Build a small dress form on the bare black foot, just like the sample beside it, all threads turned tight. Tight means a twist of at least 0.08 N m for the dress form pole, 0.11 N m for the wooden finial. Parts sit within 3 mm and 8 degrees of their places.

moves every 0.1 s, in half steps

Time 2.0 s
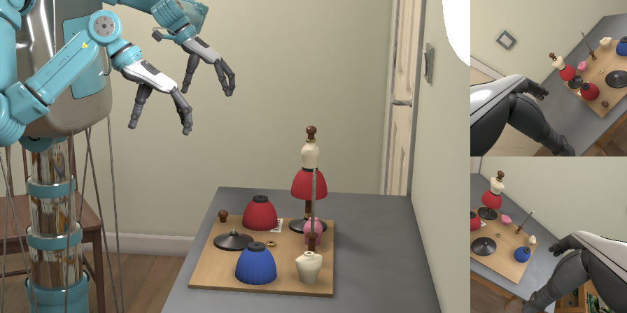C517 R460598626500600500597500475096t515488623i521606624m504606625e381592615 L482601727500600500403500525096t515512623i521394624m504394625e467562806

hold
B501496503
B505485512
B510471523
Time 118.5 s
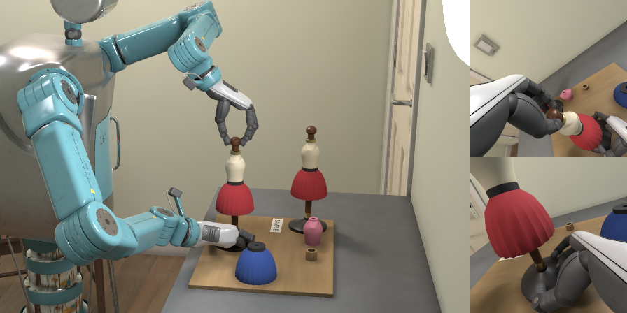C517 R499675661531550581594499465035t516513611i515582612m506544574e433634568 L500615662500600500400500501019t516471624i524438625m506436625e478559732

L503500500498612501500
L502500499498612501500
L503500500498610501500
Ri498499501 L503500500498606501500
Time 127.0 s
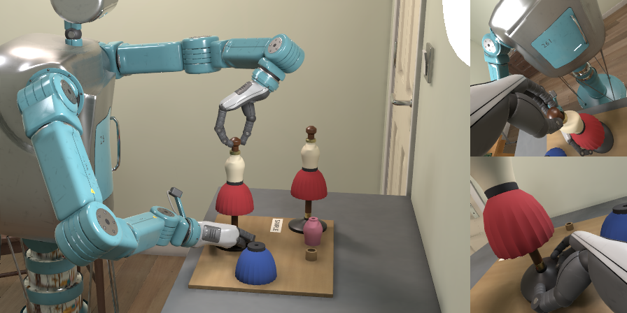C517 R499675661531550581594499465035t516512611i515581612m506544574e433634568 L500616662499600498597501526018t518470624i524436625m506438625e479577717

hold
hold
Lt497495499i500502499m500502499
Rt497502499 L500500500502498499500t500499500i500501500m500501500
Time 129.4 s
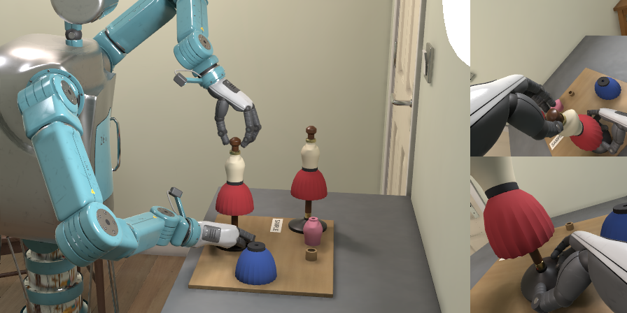C517 R499675661531550581594499465035t515513610i515582611m506544574e433634567 L500616662500600500405500530029t515475624i524431625m506431625e466538736

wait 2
Lt500496500i500503500m500503500
Rt497500501 Lt500490500i500509500m500509500
Lt500496500i500501500m500501500
Ri499497501 Lt501488497i499504499m500504498
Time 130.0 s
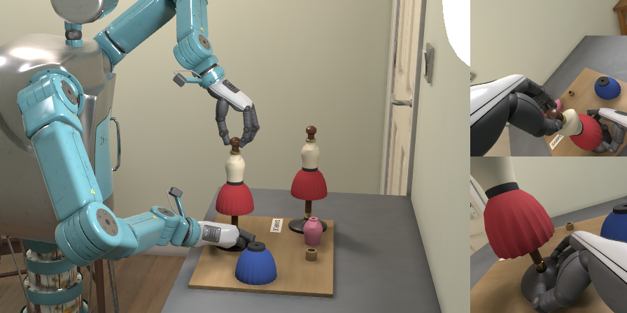C517 R499675661531550581594499465035t515513611i515582612m506544574e433634567 L500616662500600500405500530021t515472625i524436626m506436626e466538736

Rt498500501 Lt502478492i498508497m500508496
Lt503471488i498512496m499513494
hold
Rt497499500 Lt503472488i498514495m499515494
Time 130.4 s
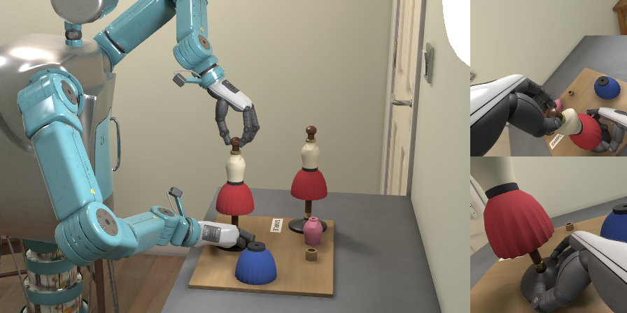C517 R499675661531550581594499465035t516513611i515581612m506544574e433634567 L499616662500600500405500531017t516468624i524437625m505436624e466538736

hold
L504500499500502500500
L504500499500512500500
L502500499498524501500
Ri500498500 L502500499498548501500
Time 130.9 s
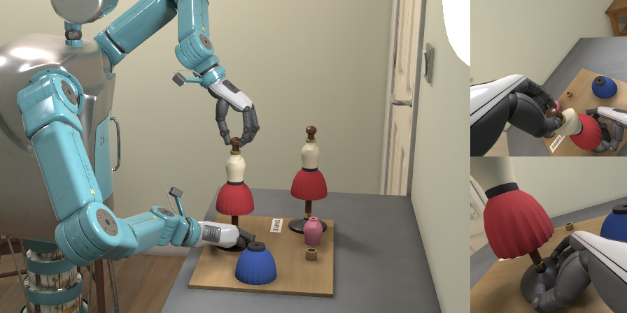C517 R499675661531550581594499465035t516512611i515581612m506544574e433634567 L500616662500600500407500536017t516469624i523437625m505437624e467539739

L502500499500568500500
Rt497500499 L502500499500580500500t500471488m501513494
Ri499499499 L503500497500584500500
L502500496498586501500t496472488m501511495
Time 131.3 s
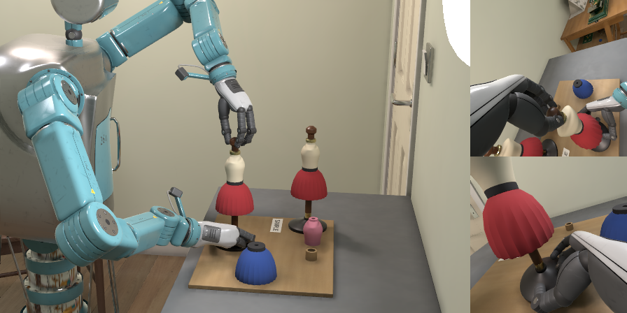C517 R499675661531550581593499464035t516512611i516581612m506544574e433634567 L500616662500600501433499575016t521468624i524437625m506439624e472548750

Ri499499500 L500500497497584500500
L499500498497570500500t493471488m500510496
Ri499499501 L499500498500548500500e517544499
L497500497500528500500t488472488
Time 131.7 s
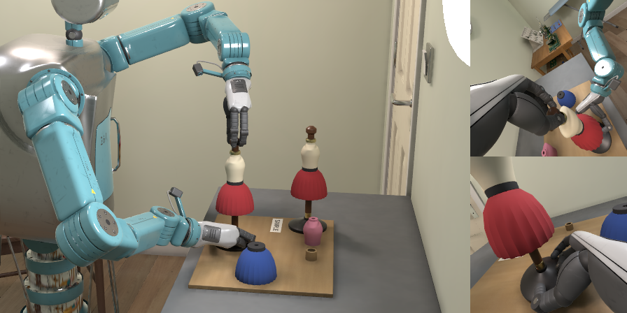C517 R499675661531550581593499464035t516512611i515581611m506544574e433634568 L500616662500600500482500598014t525467624i523437625m506440624e478562755

L497500497
Rt497500500 Lt486473488
hold
Ri499499502 Lt484473488
Rt496497505i499502507 Lt492480493i499510497m500506498
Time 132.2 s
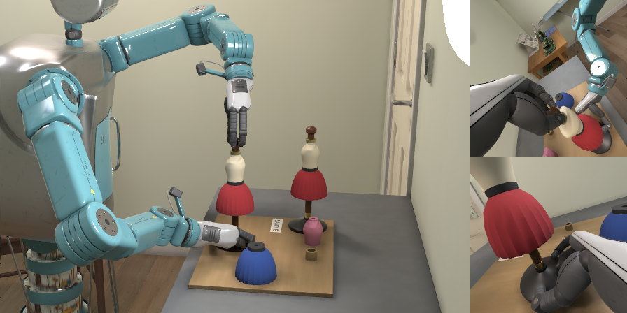C517 R499675661532550581593499464035t516512611i515581611m506544574e433634567 L500616662500600499487501599014t525467624i523437625m506440624e478563755

Rt494492511i499506514 Lt496494498i500503499m500502499
Rt496493511i500506513 Lt500501500i500499500m500499500
Rt499495507i500504508 Lt500501500i500497501m500499500
R498514504t498497502i499503503 L502498499t500501500i500496501m500499500
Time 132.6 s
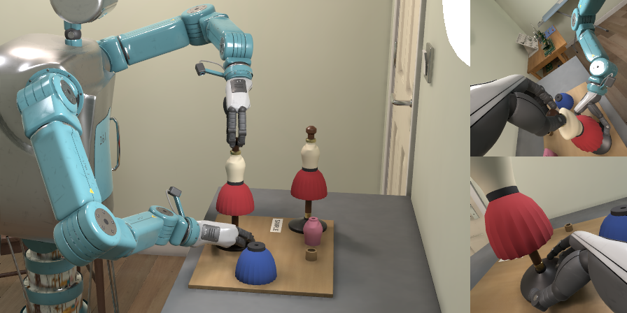C517 R499675660532549581593499464044t516506622i517586625m506544574e432634567 L499616662500600499487501599018t525470624i524437625m505438624e478563755

R497504503t497497500i498503501 L501488502t500501500i500496500m500498500
R496494498t497496499i497504500 L501474502t498507500i500493500m500493500
R493484482t499500500i498504500 L502460506t494513500i500488500m501487500
R488478466t501508501i500496500m500500498 L500454510502496499500t493517500i500484500m501483500
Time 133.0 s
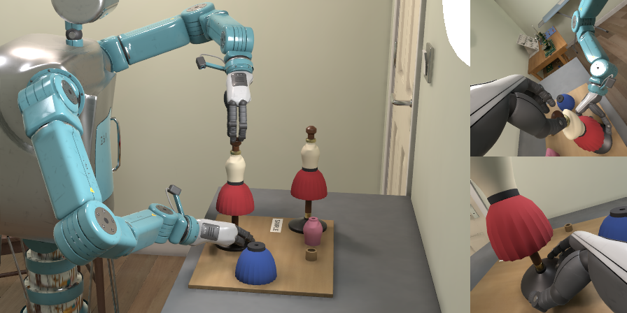C517 R498673659531550581594500465048t514504622i515590627m506544574e432632565 L500611662500600500488500599032t523477624i524428625m505431624e477561755

R483478454t502515501i501488500m500500497 L499460527500488500500t494517500i500482500m501482501
R480482451t502515500i501486499m500500497 L500470547500480500500t496514500i500487500m500486501e475468544
R480482451498500501500t500493500i500506499m500500502 L502474574500472500500t497508500i500494500
R482474453497500503500t498488500i499510498 L502474590501464502500
